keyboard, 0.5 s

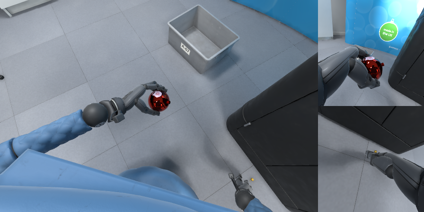R 370 894 -104, -27 96 -8, 95 28 16, 29, tips 67 91 84, 32 136 104, 6 137 115, -19 119 116. L -1 532 219, 80 59 -10, -24 16 -96, 71, tips 17 -7 124, 28 -94 125, 6 -95 124, -16 -89 121. Head 15 69. Camera 969, 0 93 36, 100 0 0

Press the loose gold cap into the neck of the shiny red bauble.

R> d11 w4 q1 j2 x2 thumb 1 1 -1 index 0 2 -3 middle 0 5 -5 ring 0 4 -5 L> x15
